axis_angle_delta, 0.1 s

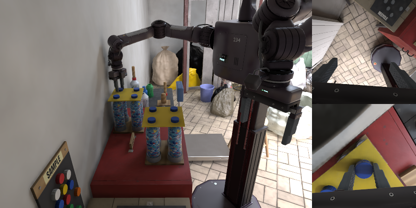R 539 -481 1139, 0 -1 -100, -90 -44 1, 36. L 454 428 1309, 0 0 -100, 0 -100 0, 110. Base. Camera 903 698 1602, -42 -80 -43, -88 48 -4

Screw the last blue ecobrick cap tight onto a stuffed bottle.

right position: 0.0 -0.1 -0.8; rotation: 0.06 0.06 -1.00 1.0; gripper: 2.2
left position: 0.1 -0.1 0.0
base: 0.0 0.0 0.0
